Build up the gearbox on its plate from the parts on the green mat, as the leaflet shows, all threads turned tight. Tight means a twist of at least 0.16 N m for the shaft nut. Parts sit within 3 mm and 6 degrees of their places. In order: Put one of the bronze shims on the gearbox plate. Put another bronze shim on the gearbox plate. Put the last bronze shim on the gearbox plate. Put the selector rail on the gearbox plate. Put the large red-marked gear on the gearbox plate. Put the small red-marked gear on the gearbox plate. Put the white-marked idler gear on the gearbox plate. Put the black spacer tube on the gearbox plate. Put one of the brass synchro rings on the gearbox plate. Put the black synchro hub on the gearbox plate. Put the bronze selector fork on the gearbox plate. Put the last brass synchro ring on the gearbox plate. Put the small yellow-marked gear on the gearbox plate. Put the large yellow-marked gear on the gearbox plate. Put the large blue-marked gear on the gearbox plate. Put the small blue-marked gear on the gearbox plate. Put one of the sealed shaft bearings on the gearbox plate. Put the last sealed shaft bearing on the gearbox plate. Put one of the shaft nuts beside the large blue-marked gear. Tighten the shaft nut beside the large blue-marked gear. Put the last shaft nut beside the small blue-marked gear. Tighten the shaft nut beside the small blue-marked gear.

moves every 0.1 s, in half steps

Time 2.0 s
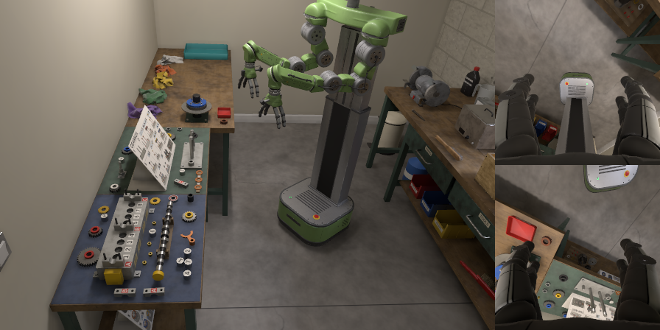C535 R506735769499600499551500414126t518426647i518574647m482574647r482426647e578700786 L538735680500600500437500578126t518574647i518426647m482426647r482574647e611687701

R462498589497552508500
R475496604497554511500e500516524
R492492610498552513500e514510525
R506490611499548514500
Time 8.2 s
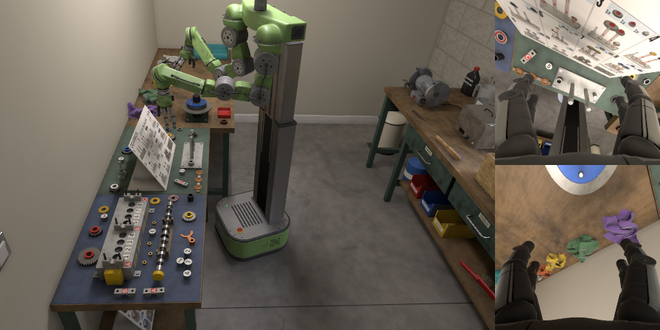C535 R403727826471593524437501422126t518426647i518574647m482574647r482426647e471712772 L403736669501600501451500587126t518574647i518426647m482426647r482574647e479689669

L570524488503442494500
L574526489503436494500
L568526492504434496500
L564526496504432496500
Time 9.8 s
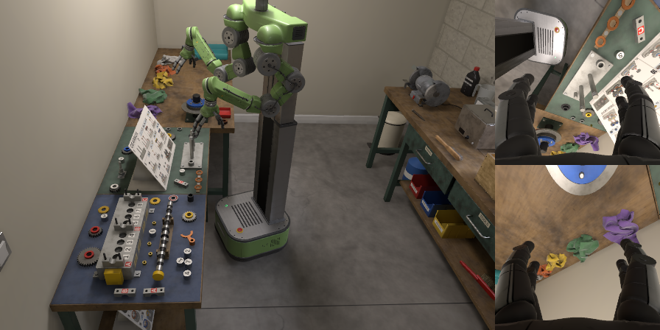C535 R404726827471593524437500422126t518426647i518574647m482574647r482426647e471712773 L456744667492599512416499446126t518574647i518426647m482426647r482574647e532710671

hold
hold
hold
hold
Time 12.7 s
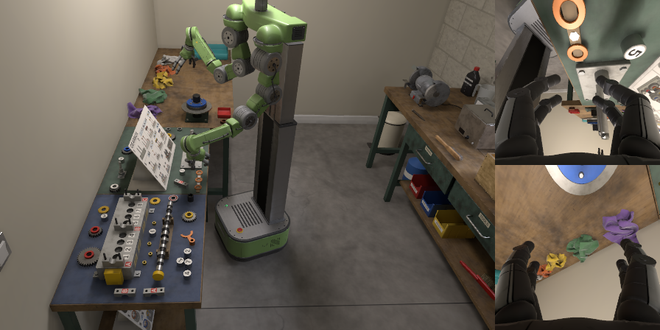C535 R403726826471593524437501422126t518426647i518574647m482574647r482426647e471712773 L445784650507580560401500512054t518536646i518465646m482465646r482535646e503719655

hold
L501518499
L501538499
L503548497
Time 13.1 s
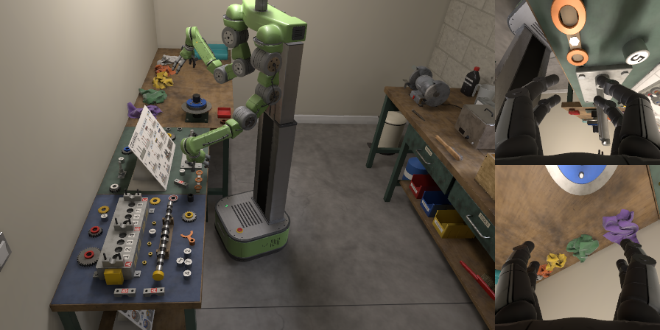C535 R403726826471593524437501422126t518426647i518574647m482574647r482426647e471712773 L445788650507580560401500512056t518536646i518464646m482464646r482536646e503721654

L503548497
L504540499
L503530500
L503516500
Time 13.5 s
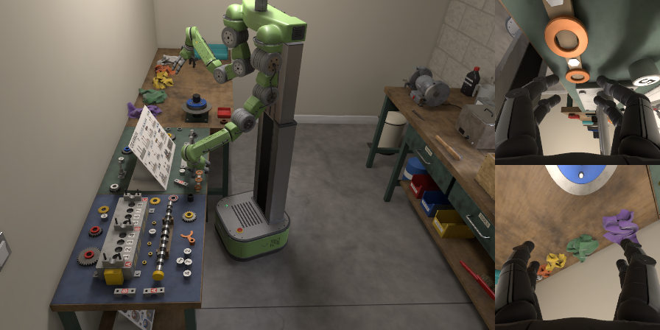C535 R403726826471593524437501422126t518426647i518574647m482574647r482426647e471712773 L445797649507579560401500512056t518536646i518464646m482464646r482536646e501723653

hold
hold
hold
Lt500495500i500505500m500505500r500495500
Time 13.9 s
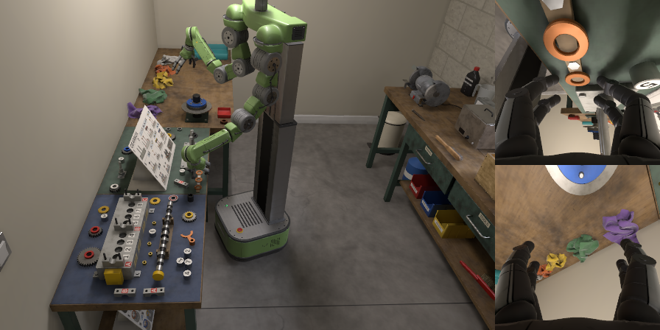C535 R403726826471593524437501422126t518426647i518574647m482574647r482426647e471712773 L445797649507580560401500512056t518536646i518464646m482464646r482536646e501723653

Lt500489500i500511500m500511500r500489500
Lt500488500i500512500m500512500r500488500
Lt500489500i500511500m500511500r500489500
Lt500497499i500505499m500505499r500495499
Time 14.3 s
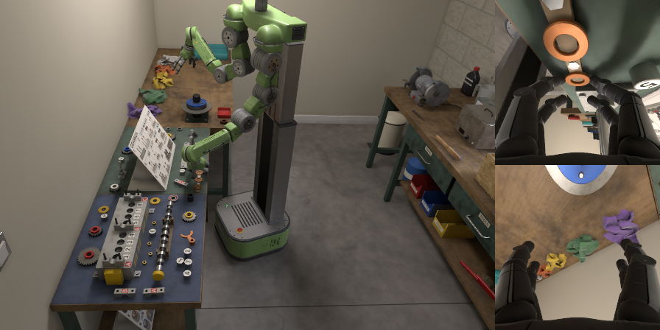C535 R403726826471593524437501422126t518426647i518574647m482574647r482426647e471712773 L445797649507580560401500512034t518525647i518474647m482477646r482523646e501723653

Lt500494498i500509498m500508498r500492498
Lt500493497i500512496m500509497r500491497
Lt500491498i500512497m500509498r500491498
L501494499t500491498i500512497
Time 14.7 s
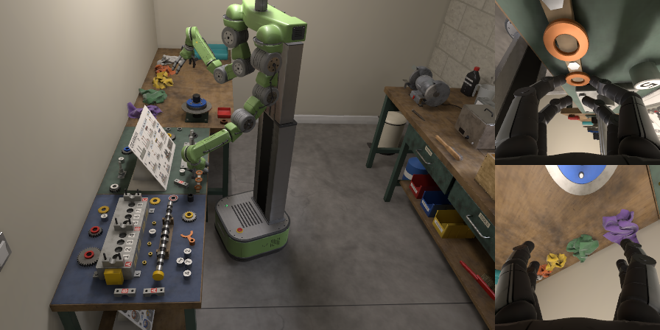C535 R403726826471593524437501422126t518426647i518574647m482574647r482426647e471712773 L445797649507580560401500512033t518524646i518476646m482486644r482514644e501723653

L501488499i500512497
L501476501497500500500
L498460504497502500500
L495444510496504501500
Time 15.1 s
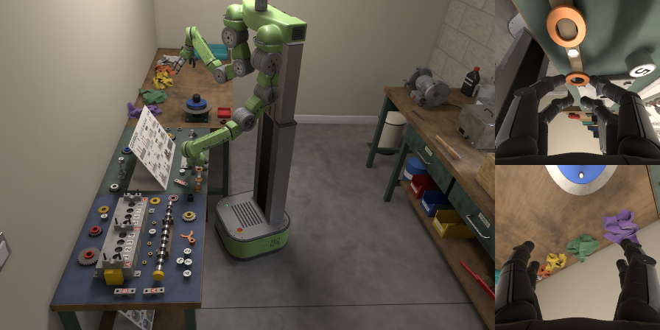C535 R403726826471593524437501422126t518426647i518574647m482574647r482426647e471712773 L445791650508581558401500513033t518524646i518475646m482487644r482513644e502722654

L491428517493506501500
L485418525494506500500
L480410532497508500500
L477408537503508500500
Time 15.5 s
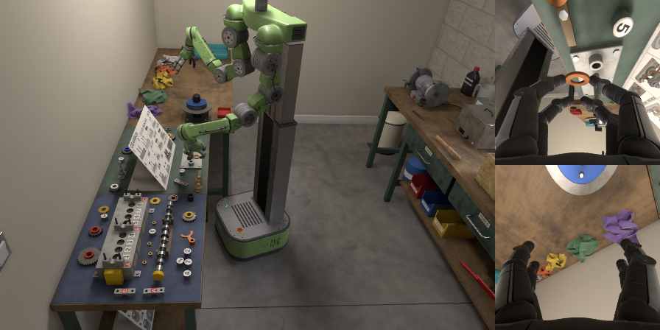C535 R403726826471593524437501422126t518426647i518574647m482574647r482426647e471712773 L441773656510583555402500517033t518524646i518475646m482487643r482513643e503717658

L474412543507510499500
L473418551509514498500
L474426561509520498500
L477438572506524497500
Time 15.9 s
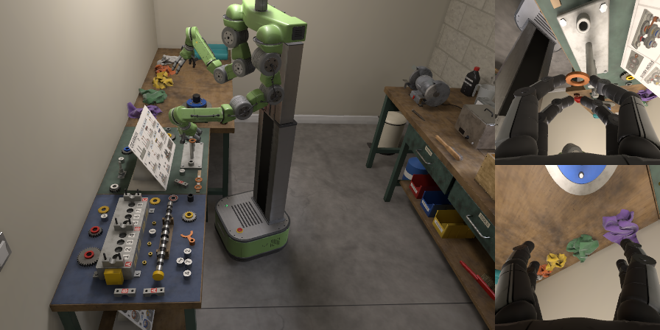C535 R403726826471593524437501422126t518426647i518574647m482574647r482426647e471712773 L435756668518580557404500529033t518524646i518475646m482487643r482513643e498708659

L481456580503528500500
Re500502500 L487486569501526501500e471464518
L492514545500518500500e480486513
L496524522500510500500
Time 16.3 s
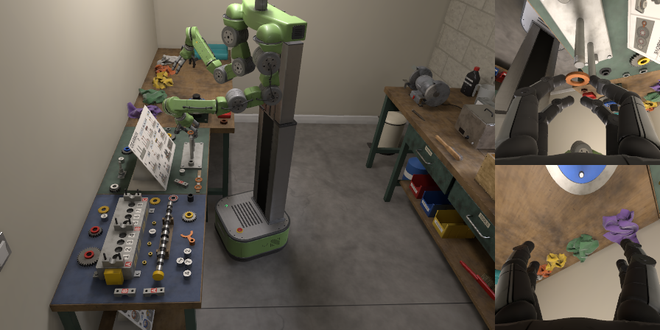C535 R403727827471593524437500422126t518426647i518574647m482574647r482426647e471713773 L433755681527580553411501545033t518524646i518475646m482487643r482513643e492701662

L501514507
L503502497
hold
hold
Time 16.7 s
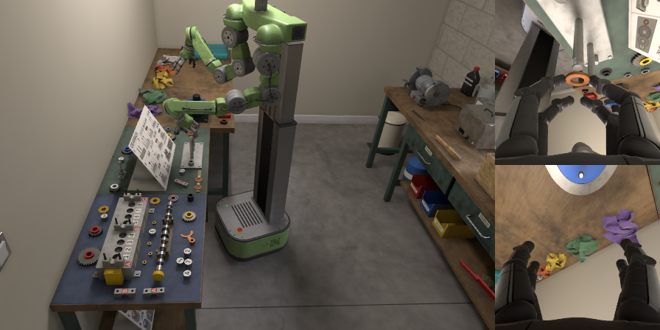C535 R403726826471593524437501422126t518426647i518574647m482574647r482426647e471713773 L433756681527580553411500545033t518524646i518475646m482487643r482513643e491703663

hold
L501514501
L501530501503500500500
L501530499
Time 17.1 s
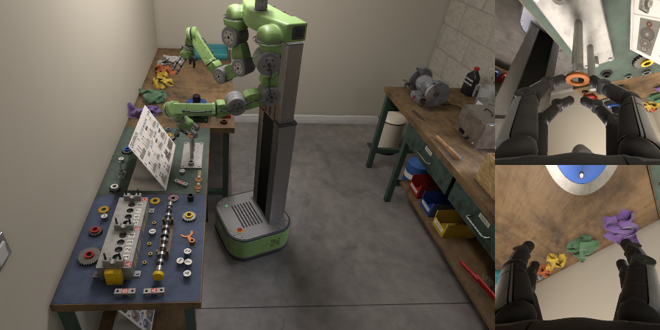C535 R403726827471593524437500422126t518426647i518574647m482574647r482426647e471713773 L433760681528579554411500546033t518524646i518475646m482487643r482513643e491705663

L503520497
L504510499
L503502500
hold
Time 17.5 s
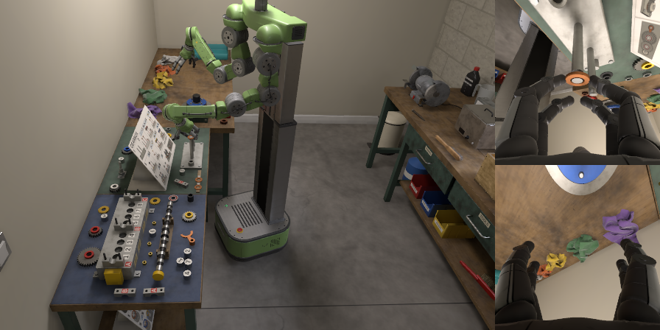C535 R403726826471593524437501422126t518426647i518574647m482574647r482426647e471713773 L433762681528579554411500545033t518524646i518475646m482487643r482513643e491706663

hold
L503510500
L503522500
L501540499
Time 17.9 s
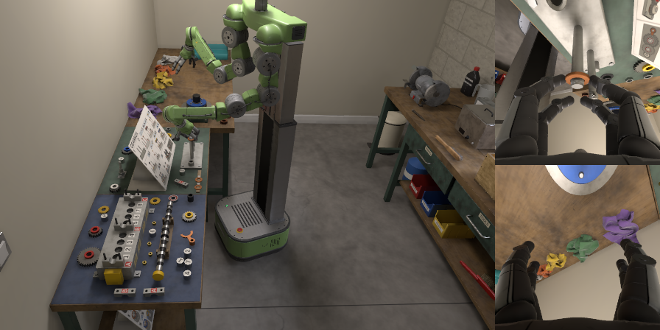C535 R403726826471593524437501422126t518426647i518574647m482574647r482426647e471713773 L433765681528579554411500546033t518524646i518475646m482487643r482513643e491708663

L501554499
L503564500
L503566500
L503566500
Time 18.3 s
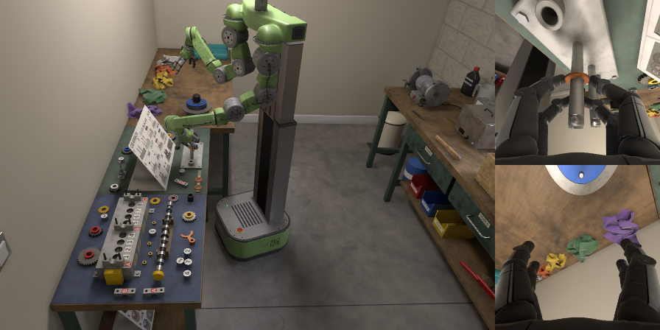C535 R403726826471593524437501422126t518426647i518574647m482574647r482426647e471713773 L433779681528579554411500546033t518524646i518475646m482487643r482513644e489713662

L503564500
L503558500
L503548500
L504536499
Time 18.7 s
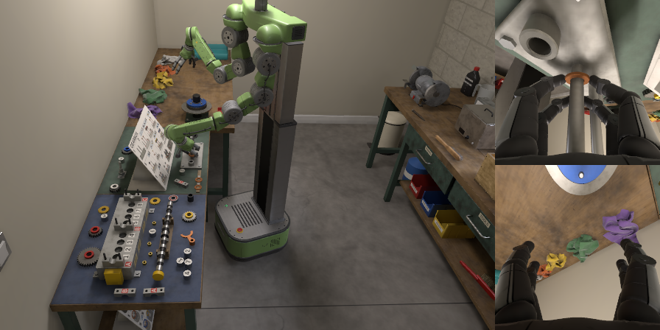C535 R403726826471593524437501422126t518426647i518574647m482574647r482426647e471713773 L433791681528579554411500546033t518524646i518475646m482487643r482513644e487717662

L503524500
L503512500e503510500
Re503494497 Le504508502
hold
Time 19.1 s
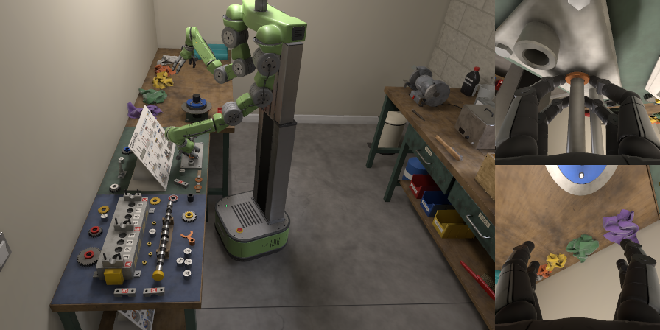C535 R403726827471593524437501422126t518426647i518574647m482574647r482426647e471713773 L433793681528579554411500545032t518524646i518475646m482487643r482513644e487719662

hold
Lt500494499i500510498
Lt500498499i500503499
Lt500501500i500499500m500499500r500501500
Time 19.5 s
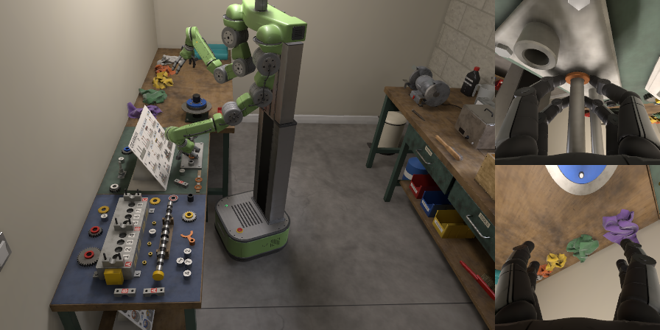C535 R403726826471593524437501422126t518426647i518574647m482574647r482426647e471712772 L433793681527580554411500545034t518524647i518475646m482487643r482513643e487718662

Lt500501500m500498500r500502500
Lt500502500i500498500m500497500r500503500
Lt500502500i500497500m500497500r500503500
Lt500506500i500494500m500492501r500508501
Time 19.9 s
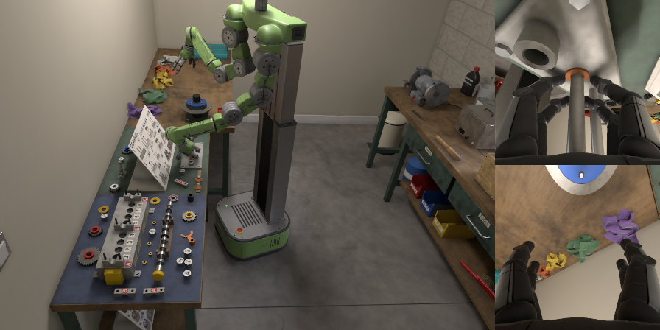C535 R403726827471593524437501422126t518426647i518574647m482574647r482426647e471712772 L433793681527580554411500545037t518526647i518473646m482484644r482516644e487718662

Lt500508500i500492500m500487502r500513502
Lt500508500i500491501m500487503r500513503
Lt500504500
L503498500t500499500i500494501m500495501r500505501
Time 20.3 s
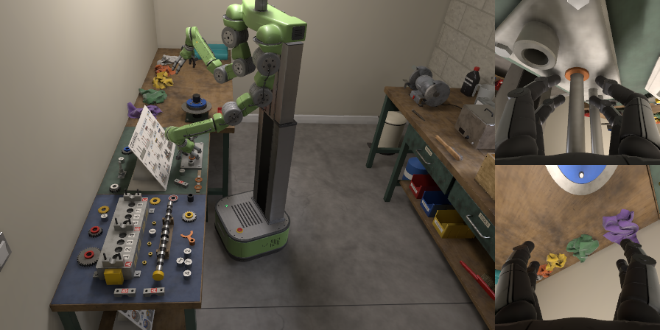C535 R403726827471593524437501422126t518426647i518574647m482574647r482426647e471712772 L433793681527580554411500545052t518534647i518466647m482471646r482529646e487718662

L504486499t500497500
L501474499t500497500i500497500r500502500
L501478499i500503500m500499500
L503490500i500506500
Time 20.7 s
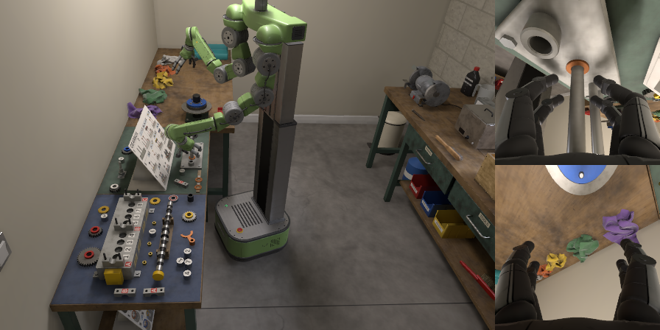C535 R403726827471593524437501422126t518426647i518574647m482574647r482426647e471712772 L433790681527580554411500545051t518531647i518464647m482470646r482531646e488718662

hold
hold
L501478499t500503500i500499499m500496500r500504500
L501454499t500505500i500496499m500494500r500506500
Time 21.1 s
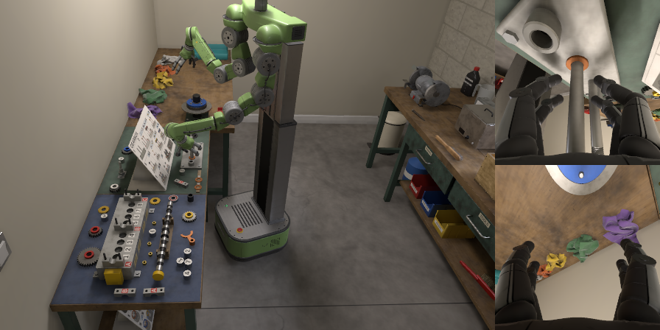C535 R403726826471593524437501422126t518426647i518574647m482574647r482426647e471712772 L432786681527580554411500545049t518533647i518468647m482468646r482532646e488717662

L504428499
L504414499500498500500i500497500r500503500
L498414489499490501500
L494428476497482500500
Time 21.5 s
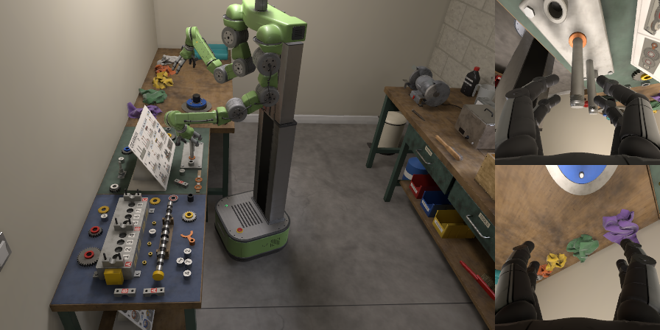C535 R403726827471593524437500422126t518426647i518574647m482574647r482426647e471712772 L432769679523581554409499540056t518536647i518464646m482464646r482536646e492713662

L492450461496474501500
L493472447496470501500
L499490425494474500500
L509504408494482500500
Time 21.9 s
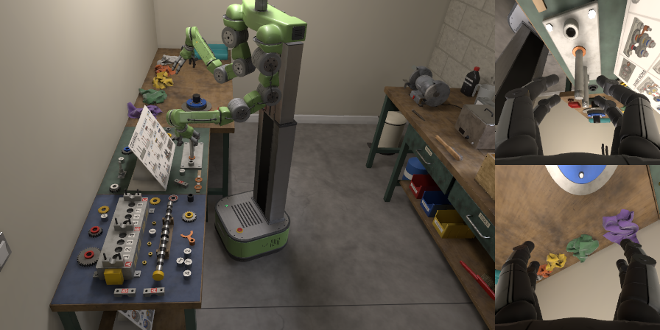C535 R403726827471593524437500422126t518426647i518574647m482574647r482426647e471712772 L430765666512583555402500522056t518536647i518464646m482464646r482536646e495712659

L523514403497488500500
L536522405500492500500
L545530410503486500500
L551536416503480500500
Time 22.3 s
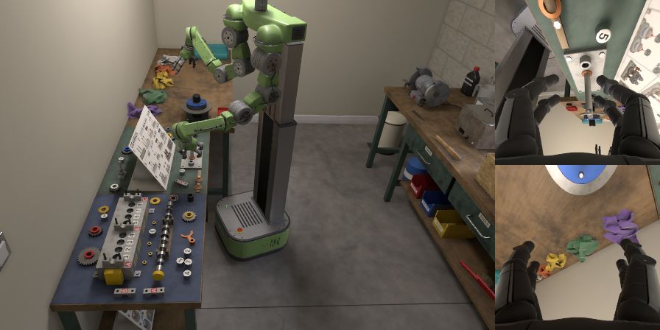C535 R403726826471593524437501422126t518426647i518574647m482574647r482426647e471712772 L437770646506582557401500511056t518536647i518464646m482464646r482536646e497712653

L553546425504474499500
L548554437506474500500
L533556459503480500500
L517548480501488499500
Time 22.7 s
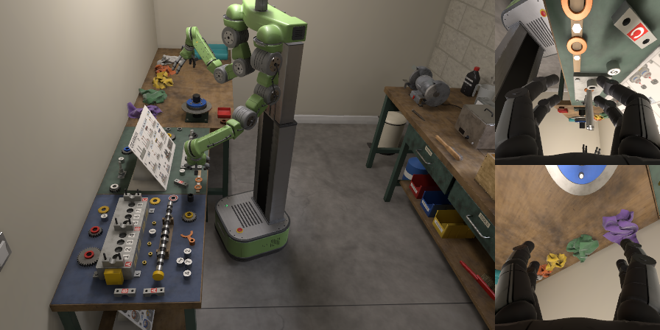C535 R404726826471593524437500422126t518426647i518574647m482574647r482426647e471712772 L445781634497580560400500495056t518536647i518464646m482464646r482536646e503717649

L505528493
hold
hold
hold
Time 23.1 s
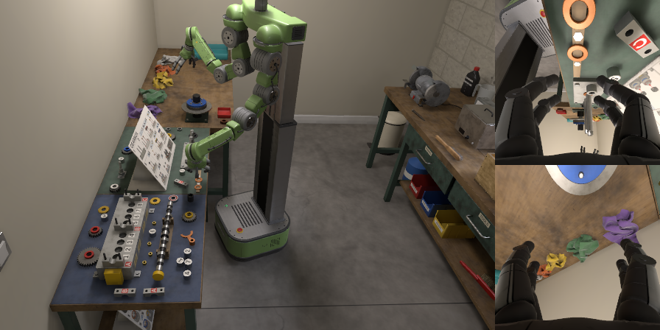C535 R403726826471593524437501422126t518426647i518574647m482574647r482426647e471712772 L445784634496580560400500494056t518536647i518464646m482464646r482536646e503718648

hold
hold
L501518499
L503536497
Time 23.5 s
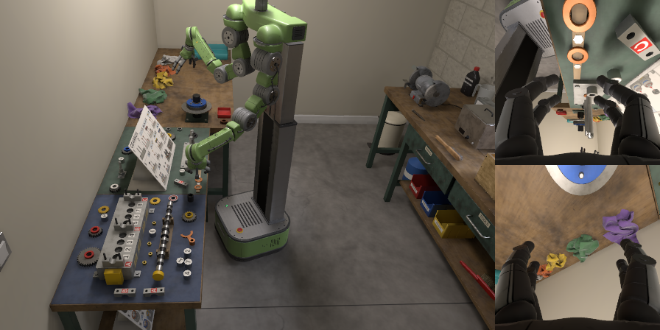C535 R403726826471593524437501422126t518426647i518574647m482574647r482426647e471712772 L446786634497580560400500494056t518536647i518464646m482464646r482536646e502718648

L504546499
L504548499499500501500
L503542500
L503530500
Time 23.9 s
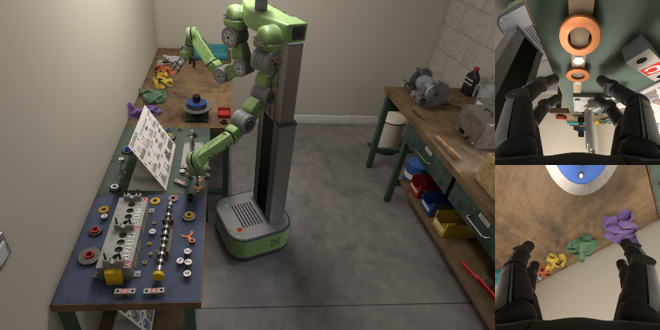C535 R403726826471593524437501422126t518426647i518574647m482574647r482426647e471712772 L446796634497580560400500494056t518536647i518464646m482464646r482536646e501721647

L503514500
hold
hold
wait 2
Lt500497500i500503500m500503500r500497500
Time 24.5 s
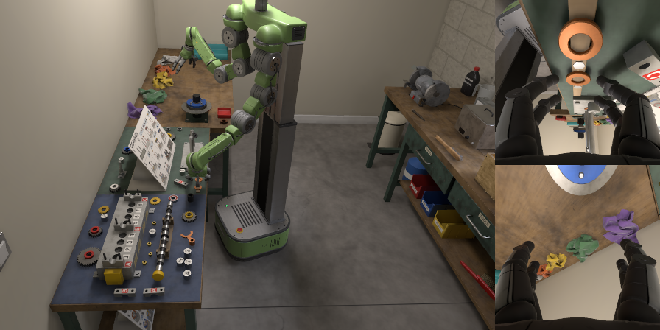C535 R403726826471593524437501422126t518426647i518574647m482574647r482426647e471712772 L446797634496580560400500494056t518536647i518464646m482464646r482536646e501721647

Lt500492500i500508500m500508500r500492500
Lt500488500i500512500m500512500r500488500
Lt500488500i500512500m500512500r500488500
Lt500498500i500503500m500503500r500497500
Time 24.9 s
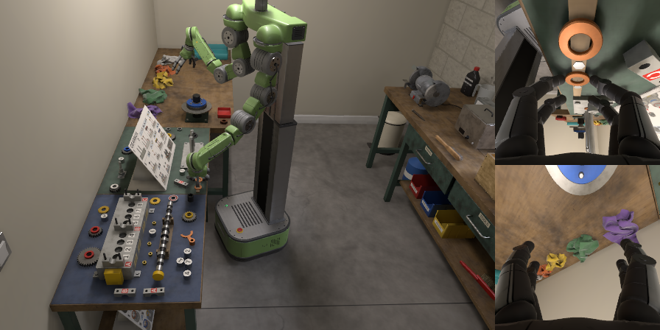C535 R403726826471593524437501422126t518426647i518574647m482574647r482426647e471712772 L446797634496580560400500494035t518525647i518474647m482475647r482525647e501721647

Lt500495498i500507498m500507498r500493498
Lt500493497i500512496m500510497r500490497
L503492500i500511497
L501480499t500491498i500512497m500507498r500493498
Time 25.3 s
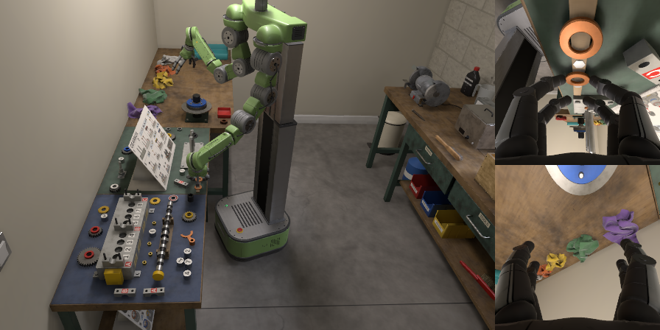C535 R403726826471593524437501422126t518426647i518574647m482574647r482426647e471712772 L446796634496580560400500494033t518524646i518475646m482484644r482516644e501721647

L500464500i500512497m500504499r500496499
L499448501500498500500
L491430502497492500500
L481416503494484500500
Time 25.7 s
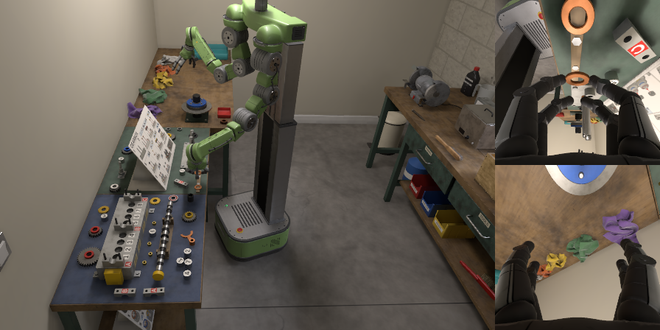C535 R403726826471593524437501422126t518426647i518574647m482574647r482426647e471712772 L444783634493581558401499490033t518524646i518475646m482487643r482513643e503719649

L467412505490470498500
L456414511487456495500
L450428513486448494500
L450444519486444494500
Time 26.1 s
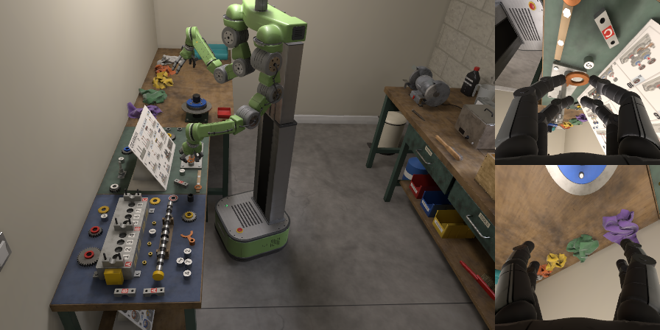C535 R403726826471593524437501422126t518426647i518574647m482574647r482426647e471712772 L434767636479587544409500458033t518524646i518475646m482487643r482513643e507719655

L455454522489440494500
L461458525492438494500
L469460531496436496500
L478462539499434499500
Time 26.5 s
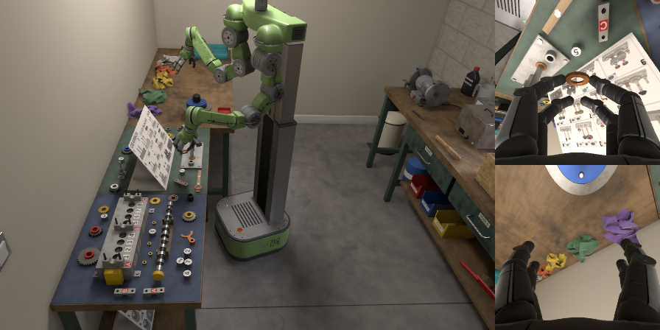C535 R403726826471593524437501422126t518426647i518574647m482574647r482426647e471712772 L425758641466591526438499422033t518524646i518475646m482487643r482513643e510721661

L489462545500434500500
L496464549501434501500
L500466554503434506500
L503470560504436507500
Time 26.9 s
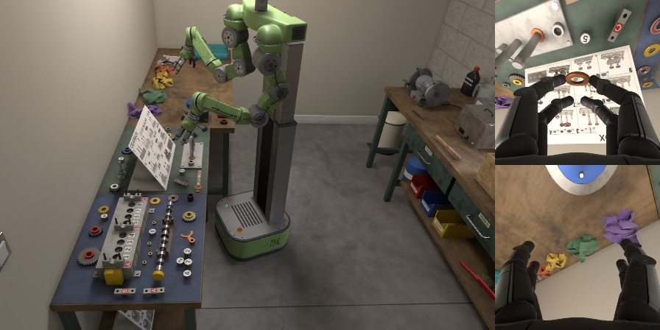C535 R403726827471593524437501422126t518426647i518574647m482574647r482426647e471712772 L424750652456590507482499402033t518524646i518475646m482487643r482513643e519723667

L507472564502436509500e542500516
L509474567502436509500
L511476571501436510500
L512482573500436508500
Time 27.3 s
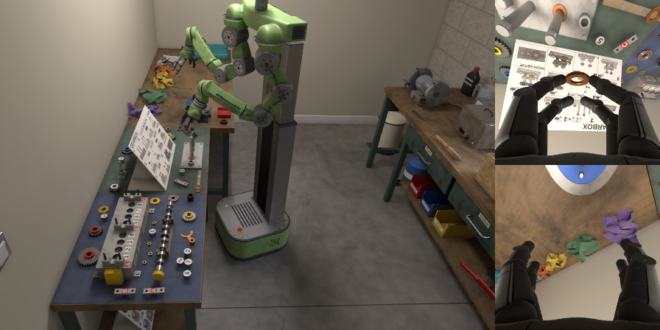C535 R403726826471593524437501422126t518426647i518574647m482574647r482426647e471712772 L426745667452586484529499404033t518524646i518475646m482487643r482513643e525724670

L511484574497436508500
L509488575497438508500
L508496577497438508500
L508506577495438507500
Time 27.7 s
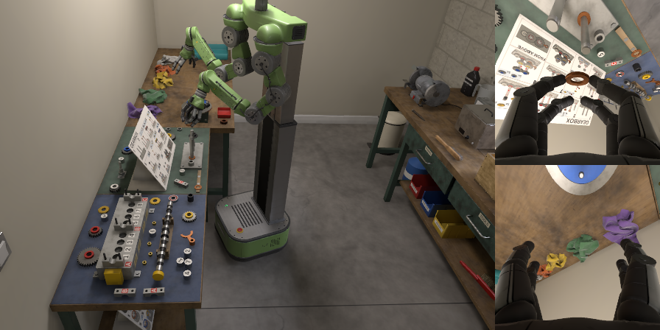C535 R403726826471593524437501422126t518426647i518574647m482574647r482426647e471712772 L428744682460583461570500428033t518524646i518475646m482487643r482513643e517722673

L508526574493440507500
L508546566494448505500
L508554541497466503500
L505548517499486501500
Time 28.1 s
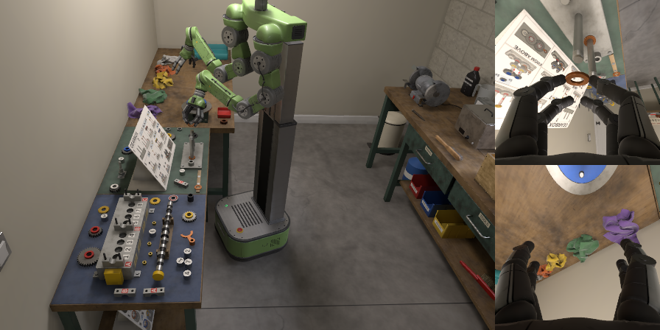C535 R403727827471593524437501422126t518426647i518574647m482574647r482426647e471712772 L429753694473580446589499454033t518524646i518475646m482487643r482513643e507721683

L504530502
hold
L503498497503500500500
hold
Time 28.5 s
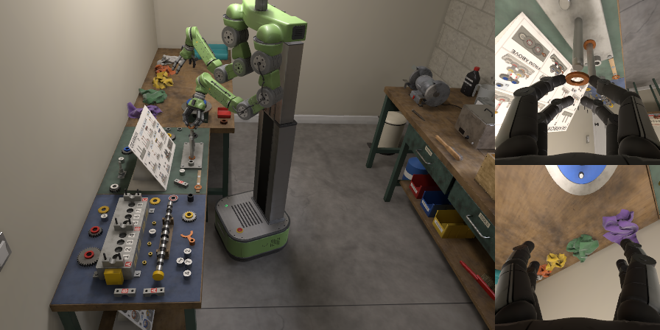C535 R403726826471593524437501422126t518426647i518574647m482574647r482426647e471712772 L429756694473580446589500455033t518524646i518475646m482487643r482513643e507722683

L503502500
L503514500
L503524500
L504524499
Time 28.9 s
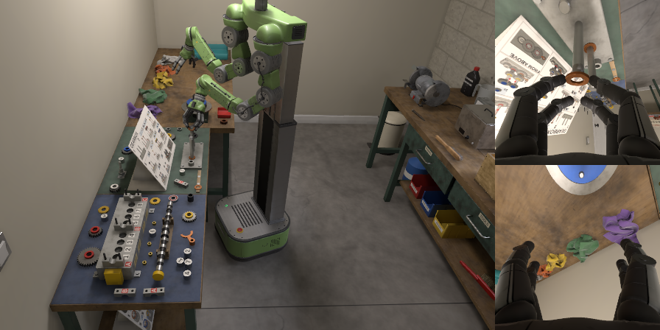C535 R403726827471593524437501422126t518426647i518574647m482574647r482426647e471712772 L429760694473580446589500455033t518524646i518475646m482487643r482513643e507723683

L504518499
L503510497
hold
hold
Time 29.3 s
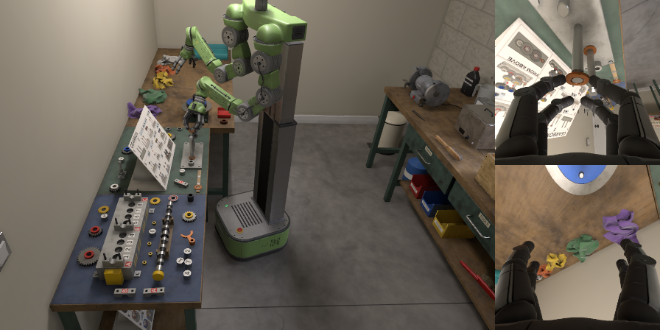C535 R403726827471593524437501422126t518426647i518574647m482574647r482426647e471712772 L429762694473580446589500455033t518524646i518475646m482487643r482513643e508724682

hold
L503498500497500500500
L503500500
L501510499500500500500
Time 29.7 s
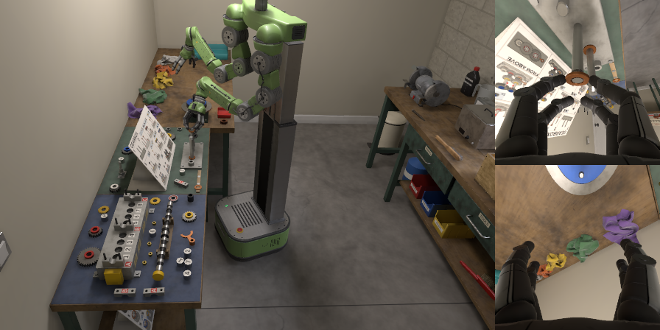C535 R403726827471593524437501422126t518426647i518574647m482574647r482426647e471712772 L429762694473579445589499455033t518524646i518475646m482487643r482513643e507724683

L501522499
L503540497
L503556500
L501564499
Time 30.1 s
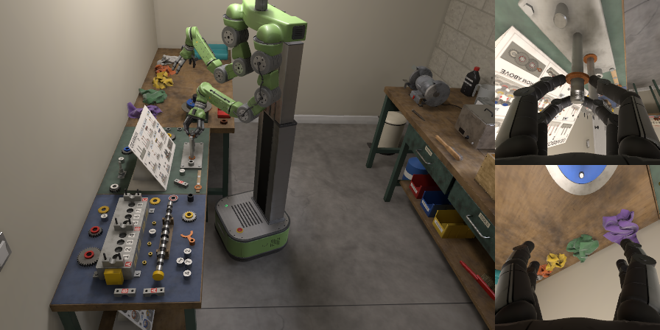C535 R403726827471593524437500422126t518426647i518574647m482574647r482426647e471712772 L429772694473579445589499455033t518524646i518475646m482487643r482513643e508726682

L501566499
L503566497
L503566497
L503558497
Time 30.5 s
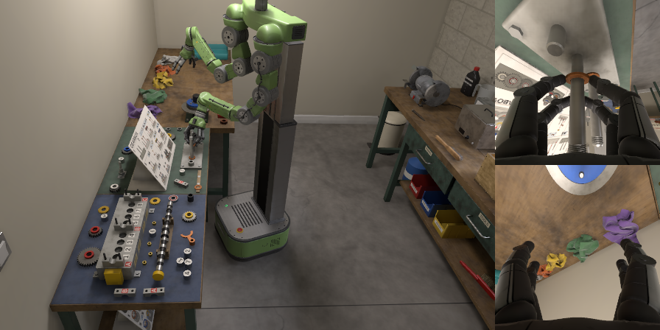C535 R403726827471593524437500422126t518426647i518574647m482574647r482426647e471712772 L430786694473579445589499455033t519524646i518475646m482487643r482513643e508729682

L501548499
L501536499
L503524497
L501512499
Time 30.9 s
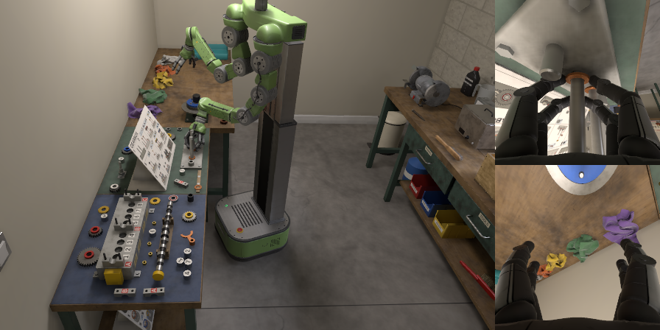C535 R403726827471593524437501422126t518426647i518574647m482574647r482426647e471712772 L429793694473579445589499455033t519524646i518475646m482487643r482513643e507730683

hold
hold
Lt500493498i500509498
Lt500498499i500503499
Lt500501500i500499500m500499500r500501500
